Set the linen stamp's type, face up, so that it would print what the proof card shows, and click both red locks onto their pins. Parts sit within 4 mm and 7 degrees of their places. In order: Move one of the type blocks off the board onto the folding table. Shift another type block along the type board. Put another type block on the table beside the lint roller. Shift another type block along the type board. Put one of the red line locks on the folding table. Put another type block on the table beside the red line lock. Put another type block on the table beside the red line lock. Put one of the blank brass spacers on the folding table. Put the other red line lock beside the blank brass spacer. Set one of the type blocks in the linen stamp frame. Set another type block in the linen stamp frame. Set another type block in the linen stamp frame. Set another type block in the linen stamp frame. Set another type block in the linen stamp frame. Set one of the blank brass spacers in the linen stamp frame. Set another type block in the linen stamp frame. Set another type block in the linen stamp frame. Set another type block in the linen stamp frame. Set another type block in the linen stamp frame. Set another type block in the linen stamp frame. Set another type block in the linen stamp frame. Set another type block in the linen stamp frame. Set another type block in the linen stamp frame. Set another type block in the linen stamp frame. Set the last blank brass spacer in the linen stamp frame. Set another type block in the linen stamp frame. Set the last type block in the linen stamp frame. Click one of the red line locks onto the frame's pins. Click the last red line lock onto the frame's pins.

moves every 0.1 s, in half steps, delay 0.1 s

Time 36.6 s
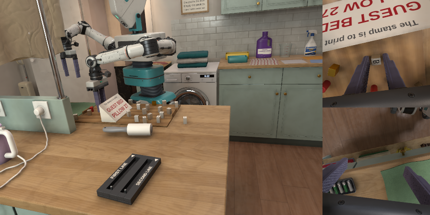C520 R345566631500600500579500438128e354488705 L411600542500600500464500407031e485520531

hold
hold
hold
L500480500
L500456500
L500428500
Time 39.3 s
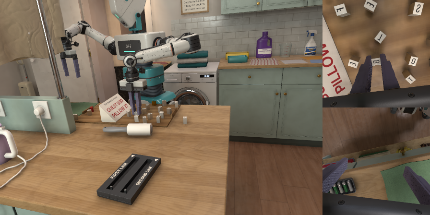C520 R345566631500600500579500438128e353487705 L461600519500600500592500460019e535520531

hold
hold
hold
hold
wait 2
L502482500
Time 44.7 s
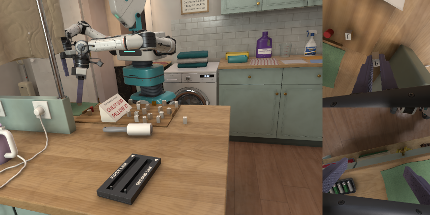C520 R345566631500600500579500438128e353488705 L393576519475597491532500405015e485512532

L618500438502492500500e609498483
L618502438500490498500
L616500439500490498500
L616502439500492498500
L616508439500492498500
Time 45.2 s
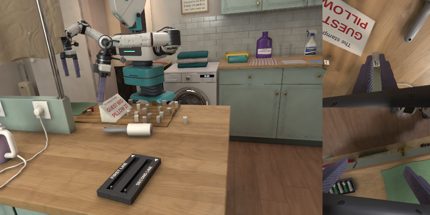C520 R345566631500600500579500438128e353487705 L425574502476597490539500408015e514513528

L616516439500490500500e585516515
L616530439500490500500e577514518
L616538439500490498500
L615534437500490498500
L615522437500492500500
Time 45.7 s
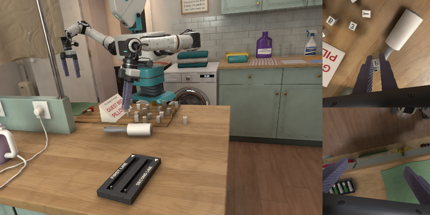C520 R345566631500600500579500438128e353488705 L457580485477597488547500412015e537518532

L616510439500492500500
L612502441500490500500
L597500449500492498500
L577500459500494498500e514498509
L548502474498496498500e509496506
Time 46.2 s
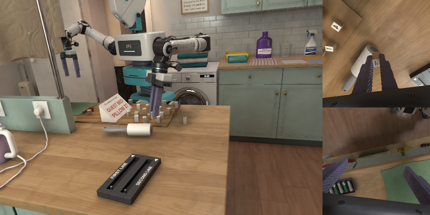C520 R345566631500600500579500438128e353487705 L488584469478597487554501416015e548522537

L524512487
L509548494500498500500
L502580498500498500500
L500578500
L500556500
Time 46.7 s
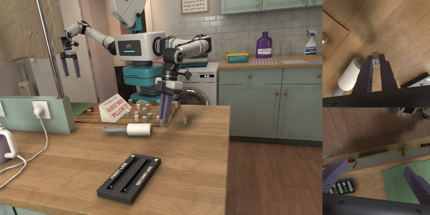C520 R345566631500600500579500438128e353487705 L495593465479597486556500417015e549524538

L500530502
L498514500
hold
L500500500
hold
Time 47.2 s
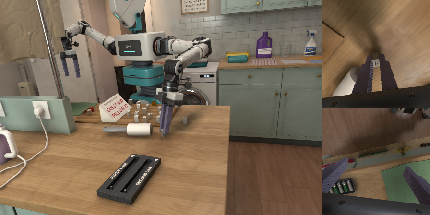C520 R345566631500600500579500438128e353487705 L495602465479597485556500417015e549526537

hold
L500500500500500500512
hold
hold
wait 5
L500480500
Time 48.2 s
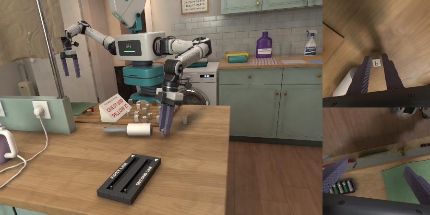C520 R345566631500600500579500438128e353487705 L495602465479597485556500417027e549526537

L500456500
L500434500
L500428502e500480500
L497452507e503480503
L492484520502502500500e507494505
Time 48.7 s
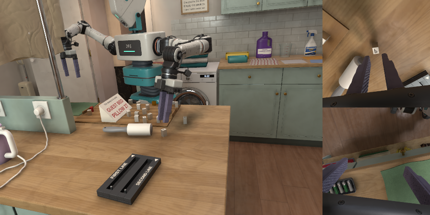C520 R345566631500600500579500438128e353487705 L495588465479597485556500417027e550523538

L481498547502506500500e521504514
L471500574500510500500e534502524
L456500601500512500500e538506527
L447500617502514500500e532508524
L442502621502514500500
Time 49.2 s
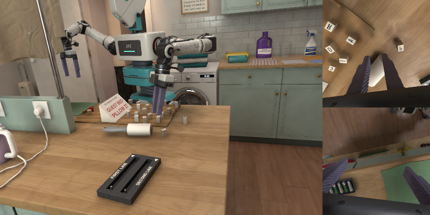C520 R345566631500600500579500438128e353487705 L487587484478597487549499413027e557523542

L435500618502514500500
L429498611502516500500
L424492602502516500500
L417474591502516500500e459480470
L409458583502516502500e439468462
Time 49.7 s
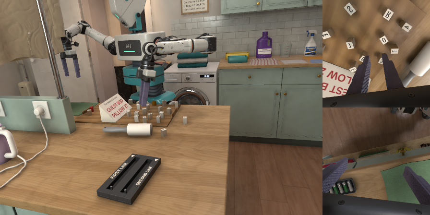C520 R345566631500600500579500438128e353487705 L468585514477597490537499407027e557524543

L403462572502514502500
L397474563502514500500
L389488554502516500500
L383496545502516502500
L377500536500514502500e382480476
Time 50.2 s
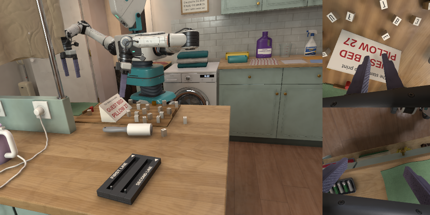C520 R345566631500600500579500438128e353487705 L440578532477597494523500403027e534515531

L373500527500514502500e376484485
L367500520500514502500e374492496
L368506516501514504500e377498508
L384528512499514504500
L407550505498510502500
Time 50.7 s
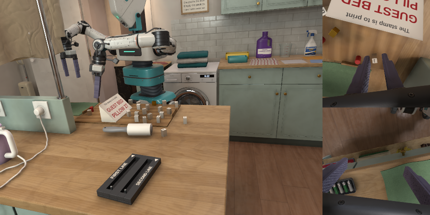C520 R345566631500600500579500438128e353487705 L405579539475597498510501401027e499512529

L443558500498506502500
L473550498
L491530496
hold
hold
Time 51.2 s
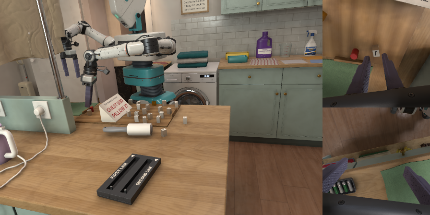C520 R345566631500600500579500438128e353488705 L394591540475597499506500400027e485519531

hold
hold
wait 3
L500514500
L502528500
L502538500
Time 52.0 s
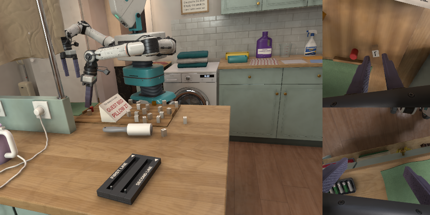C520 R345566631500600500579500438128e353488705 L394592540474597498506500400027e485520531

L500538500
L500528500
L500514500
hold
hold
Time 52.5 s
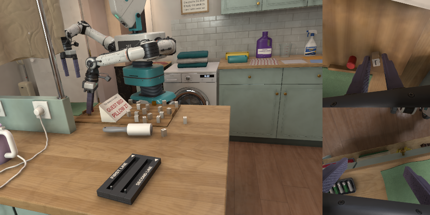C520 R345566631500600500579500438128e353488705 L394600540474597499506500400027e485524531

L500500500500500500473
hold
hold
hold
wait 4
L500480500e498486500
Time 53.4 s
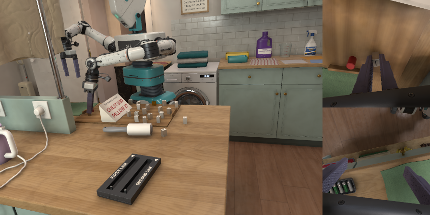C520 R345566631500600500579500438128e353488705 L394600540474597498506500400015e485524531

L500458500e502472502
L502434500e502466502
L508418498500498500500e511460502
L525404495500490500500
L549414492502482498500
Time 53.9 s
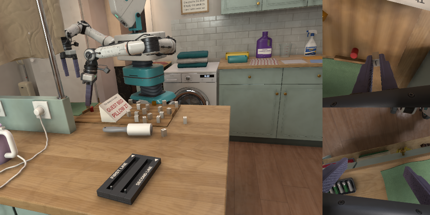C520 R345566631500600500579500438128e353487705 L394586540474597498507500400015e486516531

L578446483503470495500
L601482476503460493500
L615498474501456496500e594488492
L619502473501454496500e602492497
L621502474501454496500e601500503
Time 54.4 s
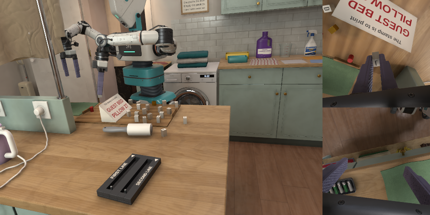C520 R345566631500600500579500438128e353488705 L417574535478597492536500407015e506509529

L621502474501454496500e603506511
L621502472500452498500e606512518
L621504472500452498500e603518525
L621514474500452498500e601524532
L619526475498454498500
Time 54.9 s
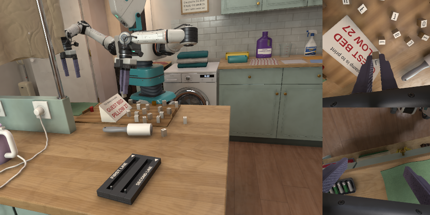C520 R345566631500600500579500438128e353488705 L450574527484597484573500431015e535512532

L613540474496456501500
L604556478496460501500
L578574483498470500500
L551582489498480500500
L525570495498490500500
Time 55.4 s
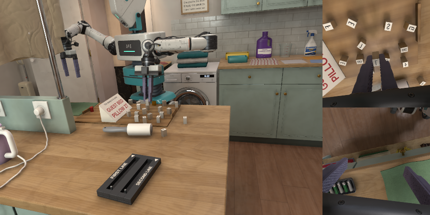C520 R345566631500600500579500438128e353487705 L478587521491597477593500464015e559523544

L508550498
L500528500500500500500
L500514500
hold
L500502500
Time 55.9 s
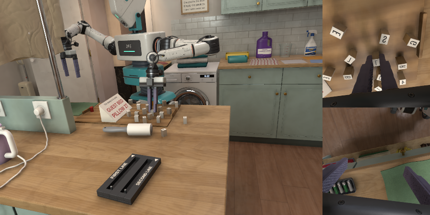C520 R345566631500600500579500438128e353487705 L481599520492597475595500468015e561526546

hold
hold
L500502500500500500515
hold
hold
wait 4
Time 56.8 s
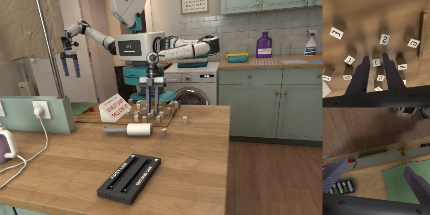C520 R345566631500600500579500438128e353487705 L481600520492597475595500468030e561526546

hold
L500482500
L498462500
L489452504502508498500
L473448510503518495500
L447446519505536493500e452466465
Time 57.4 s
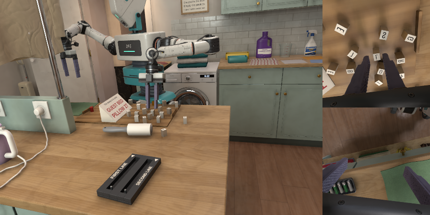C520 R345566631500600500579500438128e353487705 L481593521491597476594500466030e561525546

L422448529506552491500
L402452537508566490500
L390462542510576490500
L386476542509580494500
L385488545507580496500e393474469
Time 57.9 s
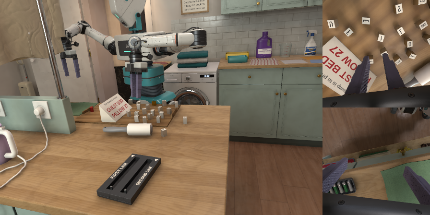C520 R345566631500600500579500438128e353487705 L455579530490599489558496418030e534513532

L384496543508580500500e391482478
L384498543507580503500e392496484
L384500543507580505500e392506490
L384502543506580507500e391510499
L384502543504580511500e395516506
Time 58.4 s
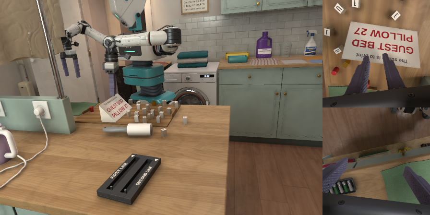C520 R345565631500600500579500438128e353487705 L427578541488599503493503400030e509511528

L386506542505580513500e401520513
L396530538505572513500e412532517
L409556532503562514500
L435560522502544512500
L461548510500526510500
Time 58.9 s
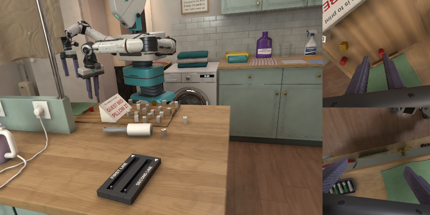C520 R345566631500600500579500438128e353488705 L396586554486597519427503432030e479521533

L484526501499512506500
hold
L500500498
hold
L500504498
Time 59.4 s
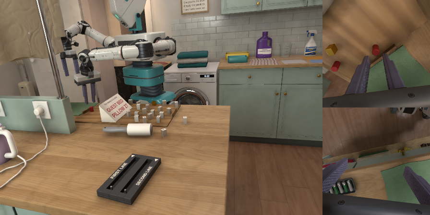C520 R345566631500600500579500438128e353488705 L392590555484597521421500438030e478523534

L502516498
L502528498
L502536500
L502538500
L500528500
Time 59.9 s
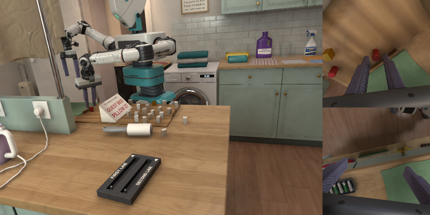C520 R345566631500600500579500438128e353488705 L393597554484597521421500438030e478526533

L500514500
L500504500
hold
L500500500500500500470
hold
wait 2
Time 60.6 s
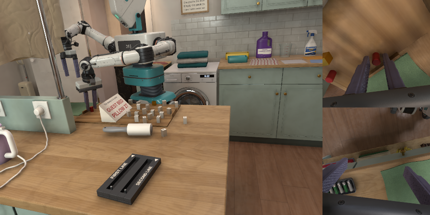C520 R345566631500600500579500438128e353488705 L393600554484597521421500438030e478528533

hold
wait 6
L500500502
hold
hold
hold
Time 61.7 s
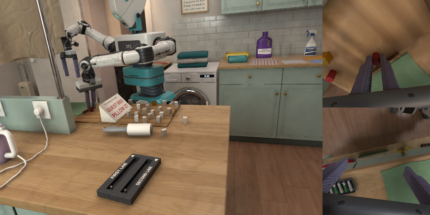C520 R345566631500600500579500438128e353488705 L393600555484597520421500438017e478528533

L500480500e500484498
Re500496500 L502456498500498500500e504470499
L514430489500492498500e513460495
L530414479499484496500e533452491
L557406459499472494500
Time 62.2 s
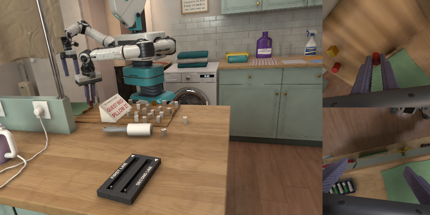C520 R345566631500600500578500438128e354487705 L396586552484597519426500433017e482520532

L580418444498460492500
L596452433498452490500
L603486427498446490500e597482486
L607500424498444490500e598490491
L607500424496446493500e602494499
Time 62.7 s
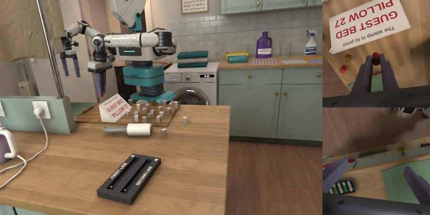C520 R345565631500600500579500438128e354487705 L418574536484598510458502409017e501513528

L607502426497446495500
L605502427497444495500
L605508425495444495500
L605518425495446497500
L605532427496446501500e583518525
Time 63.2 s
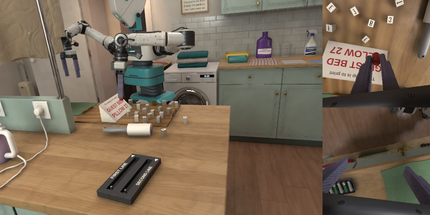C520 R345566631500600500579500438128e353487705 L447575515485599498510500401017e528514530

L605544427496444501500e578522529
L605550425495444503500e572526532
L605550425495446503500
L605530425495446505500
L605510427495446505500
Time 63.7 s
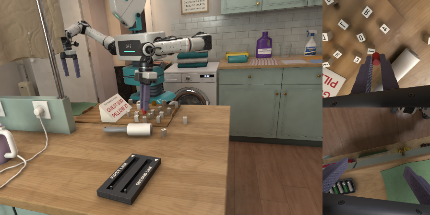C520 R345566631500600500579500438128e353487705 L476587494486598487559498419017e550521538

L598500430493450508500
L585504439493456508500
L562530456497466505500
L539554471498480502500
L517560486498490500500
